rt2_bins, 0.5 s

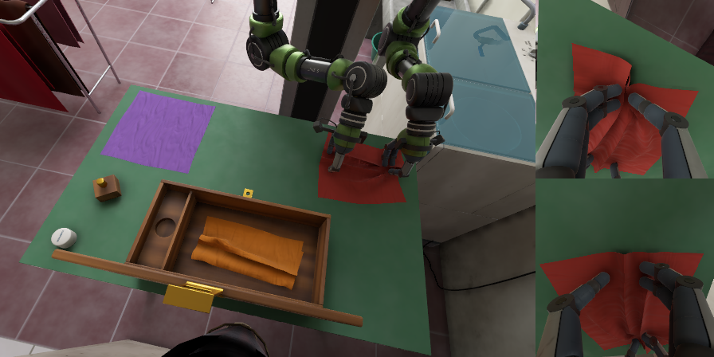R 385 80 19, -1 0 -100, -100 1 1, 41, tips 0 -30 145, 12 28 146, -12 27 146. L 366 248 16, 0 0 -100, 95 32 0, 9, tips 0 13 145, 12 -13 146, -12 -13 146. Base. Camera 833 -68 651, -48 -3 -88, -20 98 8

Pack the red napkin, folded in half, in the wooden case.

0 128 128 126 128 128 128 189 128 132 128 128 125 128 128 124 128 128 128 128 128 128 128 233 128 128 128 128 128 128 128 128 128 128 128 128
